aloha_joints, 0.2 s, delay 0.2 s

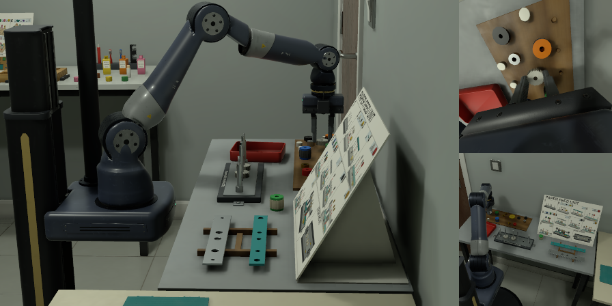R joints -20 44 59 0 76 110, 580 188 43, 0 0 -100, 100 -1 0, 32. Torso joints 340. Base. Camera 464 -1880 570, -7 96 -27, 100 6 -2
[-0.347, 0.775, 1.036, 0.000, 1.333, 1.926, 0.29, 0.340, 0.000, 0.000, 0.000]

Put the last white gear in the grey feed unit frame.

[-0.263, 0.580, 1.182, 0.000, 1.384, 1.842, 0.00, 0.340, 0.000, 0.000, 0.000]
